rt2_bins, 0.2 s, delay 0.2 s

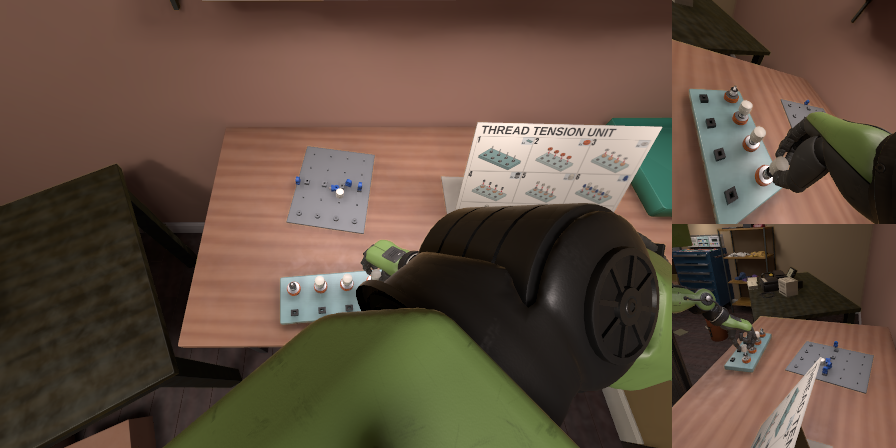R 217 -266 99, 0 0 -100, 100 2 0, 17, tips 15 31 125, 24 64 126, 6 63 125, -10 43 55. Base. Head -40 62. Camera 99 -41 785, 36 -30 -88, -64 -77 0

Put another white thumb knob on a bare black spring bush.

0 128 128 125 128 128 125 248 128 128 128 128 128 128 128 128 128 128 128 128 128 128 128 128 128
